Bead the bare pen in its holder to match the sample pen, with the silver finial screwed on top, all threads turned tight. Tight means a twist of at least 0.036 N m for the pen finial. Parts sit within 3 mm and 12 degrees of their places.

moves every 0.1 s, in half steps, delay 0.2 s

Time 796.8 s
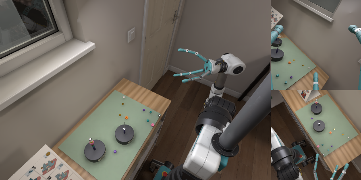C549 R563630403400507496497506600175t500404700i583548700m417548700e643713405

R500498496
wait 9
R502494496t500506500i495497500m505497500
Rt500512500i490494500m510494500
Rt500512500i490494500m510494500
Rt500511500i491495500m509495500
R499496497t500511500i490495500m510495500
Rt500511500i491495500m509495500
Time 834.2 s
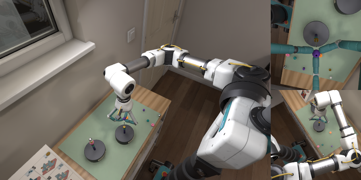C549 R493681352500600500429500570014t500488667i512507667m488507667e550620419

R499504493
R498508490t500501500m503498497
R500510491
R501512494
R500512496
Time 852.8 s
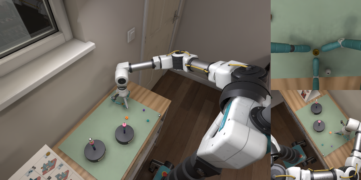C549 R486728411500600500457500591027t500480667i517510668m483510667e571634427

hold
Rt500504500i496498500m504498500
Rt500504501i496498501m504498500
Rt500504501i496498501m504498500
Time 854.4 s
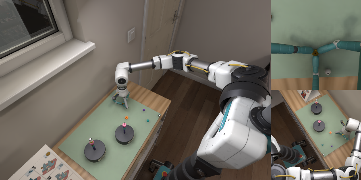C549 R486728411500600500458500591011t500487666i509505667m489506668e571634427

R508398431500488500500i497500499
R510392412500484500500
R512388399500480500500
R512388393500480500500
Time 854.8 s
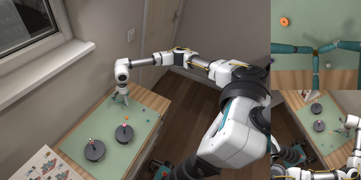C549 R487715405500600500454500589011t500487666i509506667m489506667e572630429

R513388391501480498500
R513390391501480498500
R513396387501480498500
R514406381498478499500
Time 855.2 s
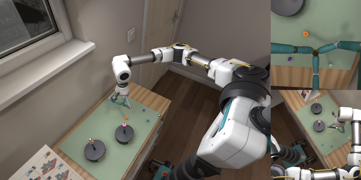C549 R488697388499600500444499583011t500487666i509506667m489506667e568624429

R514426376498480499500
R515446374498482499500
R514470385501484498500
R512488399501486498500
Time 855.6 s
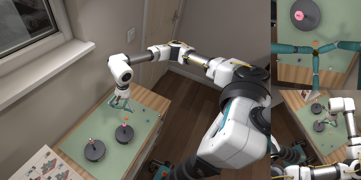C549 R490684370499600500435500576011t500487666i509506667m489506667e560619427

R510498423500490500500
R507502443498492499500
R504502467
R504502482
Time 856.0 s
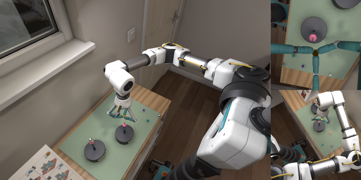C549 R492681355500600500430500572011t500487666i509506667m489506667e551618421

hold
hold
hold
hold
R500500496
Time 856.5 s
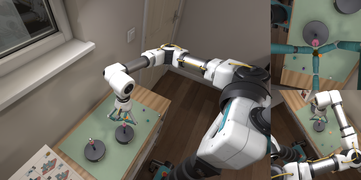C549 R492682352500600500429501570011t500487666i509506667m489506667e550619419

R499504493502500501500
R498506490
R498510490
R499510493
R500512496
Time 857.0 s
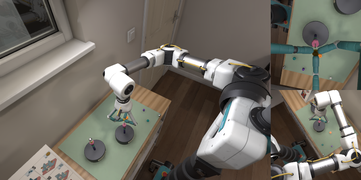C549 R492683352500600500429500570011t500487666i509506667m489506667e549619419

R502512496
R502512496
R501512498
R501512498
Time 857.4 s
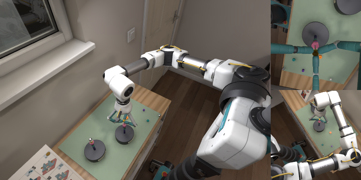C549 R492685351500600500429500570011t500487666i509506667m489506667e549620418

R501514498t500501500i498498498m503498498
R502514496
R500514496
R500512496
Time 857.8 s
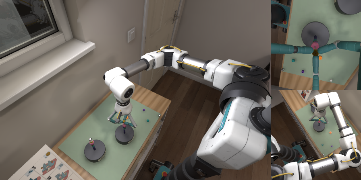C549 R492687352500600500429500570011t500487667i509505667m489506667e549621418

R500512496
R501512498
R501512498
R501512498
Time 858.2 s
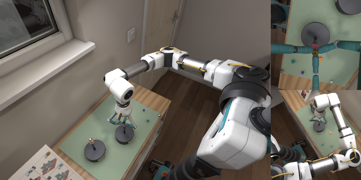C549 R492689351500600500429500570011t500487667i510505667m489506667e550622418

R501512498
R502514496
R502512496i497500500
R500508496
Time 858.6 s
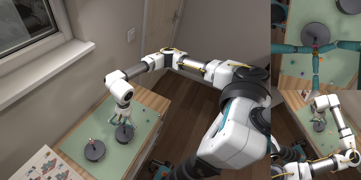C549 R492692351500600500429500570011t500487667i510505667m489506667e550623418

R499504497
hold
hold
hold
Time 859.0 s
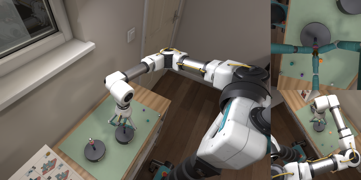C549 R492693351500600500429500570011t500487667i509506668m489506667e550624418

Ri498499498m502499499
Rt500501500i499500500m501500500
Rt500499500i501500500m499500500
Rt500498500i501501500m499501500
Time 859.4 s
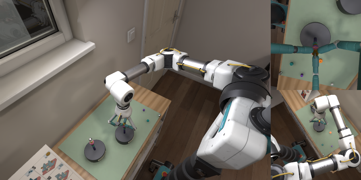C549 R492693351500600500429500570011t500487667i509506667m489506667e550624418

Rt500497500i502501500m498501500
Rt500497500i502502500m498501500
Ri504502500m498501500
Rm498501500
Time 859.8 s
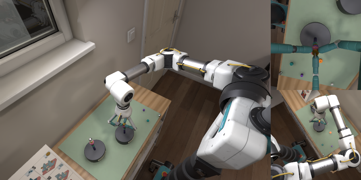C549 R492693351500600500429500570016t500484667i511507668m487507667e550624418

Rm499501500
Rm499501500
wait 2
R502482496t500497500i503502499m497502500
R502464496
R501440498i502501500
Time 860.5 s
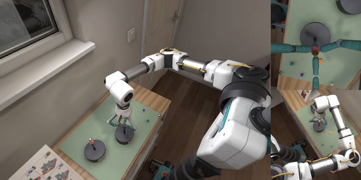C549 R492693351500600500429500570021t500483667i515508668m485508667e550624418

R501426503
R500430518501502503500
R499444535499506506500
R498466565500512513500
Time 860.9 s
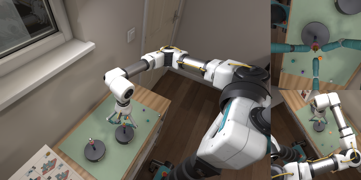C549 R492686352500600500429500570028t500480667i517510667m482510667e549621419

R497488591500516520500
R498508614500520524500
R499526625501524527500
R500540628500524529500
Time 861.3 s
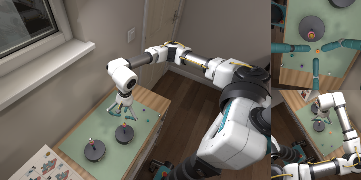C549 R491679360494600500433496574028t500480667i517510668m482510667e556617424

R501552626500526529500
R501564622500526529500
R500572619502526529500
R500576617501526531500
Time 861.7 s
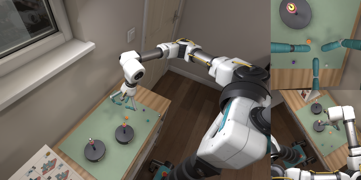C549 R490685380480598501444487582028t500480667i517510668m482510667e575619434

R501578615501526531500
R501578615501524531500
R500578613502524529500
R500574608503524528500
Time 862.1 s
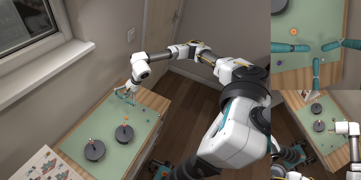C549 R489696400465593505459480589028t500480667i517510668m482510667e593624437

R501570598501522527500
R499564579501518522500
R496558560501512516500
R494548537
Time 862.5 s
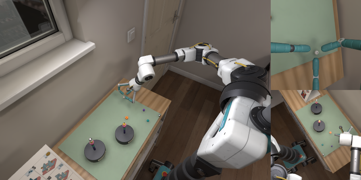C549 R488708418452587511475474593028t500480667i517510668m482510667e605627437

R492538521500504504500
R495524506
hold
hold
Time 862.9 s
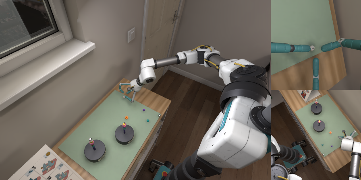C549 R487717426447584514481473594028t500480667i517510668m482510667e608631436

hold
hold
R495510497
R487522499
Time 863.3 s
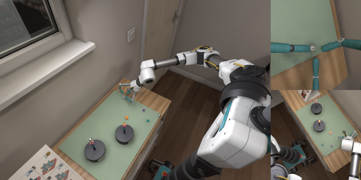C549 R486718427446583514482473594028t500480667i517510668m482510667e608631436

R482532500
R479534501502500501500
R482528500
R487520500
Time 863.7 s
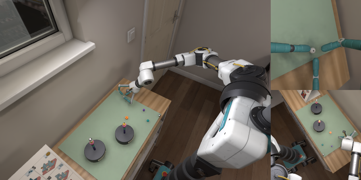C549 R484722427446583514482473595028t500480667i517510668m482510667e606633435

R492510498
hold
hold
Rt500503500i497499500m502499501
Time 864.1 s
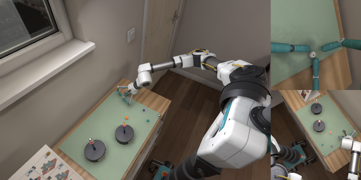C549 R482726428446583514482472594028t500480667i517510668m482510667e604635434

Rt500505500i496498500m504498501
Rt500505500i496497500
Rt500505500i496497500m504497500
Rt500501499i498499499m502499499
Rt500502498i497499498m503498498
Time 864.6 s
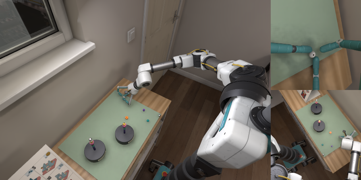C549 R482726428446583514482472594019t500485667i514508667m486509668e604635434

Rt500502499i497499499
hold
Rm502498500
hold
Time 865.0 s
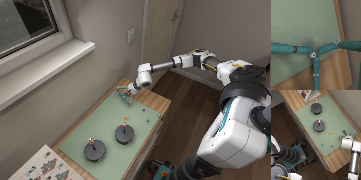C549 R482726428446583514482472594013t500487666i510506666m488507667e604635434

Rt500502500
Rm502498499
hold
R499494497
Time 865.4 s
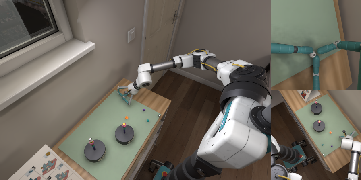C549 R482726428446583514482472594012t500487667i509505666m488507667e604635434

R500480496t500502499
R500460491
R503438475500496500500
R506420454500490500500
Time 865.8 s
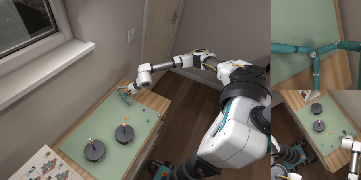C549 R482725428446583514482472594012t500488667i509505666m488507667e604635434

R510408427500484500500m501498499
R514404405501478498500t500501499i501500500
R516402390501474498500
R517404384501474498500
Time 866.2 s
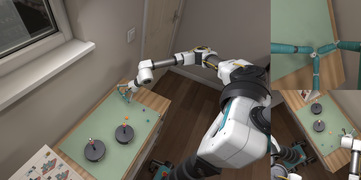C549 R483715422445583512478472594012t500488667i509505666m488507667e605631436

R516402381500474500500t500502499i499499500m503497499
R516404381498474499500
R514404381500472500500
R515408379500472500500
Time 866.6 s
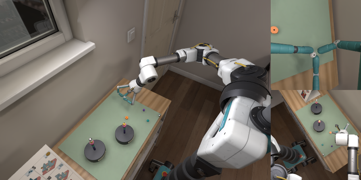C549 R485700405445583505466472590012t500487667i510505666m488507667e605627437

R515418373500472500500m502498498
R518430367498474499500m501498499
R519452365498474499500t500501500i501501501
R516470371501476498500
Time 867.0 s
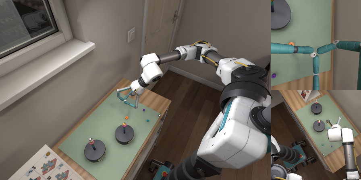C549 R487685386444583497453471584011t500487667i509505666m489507668e600624438

R515488383501478498500i501501500
R513498400500482500500
R509504425500486500500
R508504444500490500500t500502499
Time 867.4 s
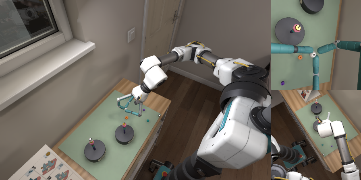C549 R489679365446583490442472577012t500487668i509505667m488507668e589625436

R504502467t500503499i499499500m502498499
hold
R502500492
Rt500501499
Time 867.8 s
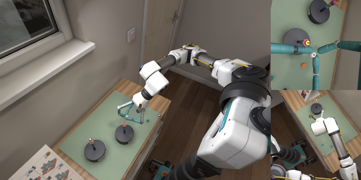C549 R490680355446583486437472573012t500487667i510505666m488507668e584627434

Ri501501500m501498499
hold
R500498496
R499498493
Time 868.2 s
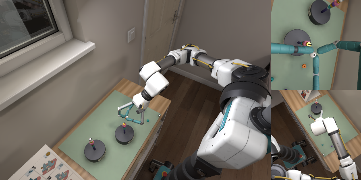C549 R491680354447583486437472573012t500487667i509505666m488507668e583628434

R494500489i499500500m503498498
R492500485t500502499
R490500484
R492500485i499499500
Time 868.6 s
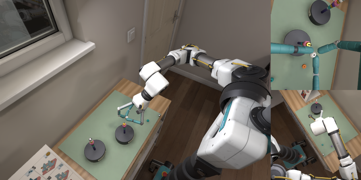C549 R490680354447583486437472573012t500487667i510506667m488507668e583628434

R491502487i500499500m502497499
R492502485
R492504485i501501500m501498499
R493506488t500501500
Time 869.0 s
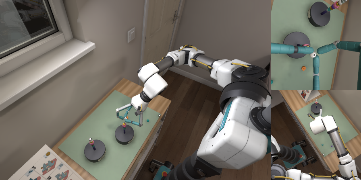C549 R489680352447583486437472573011t500488667i508505666m488507667e580628433

R494510489
R495510491
R497510492t500502499m502498499
R498510495
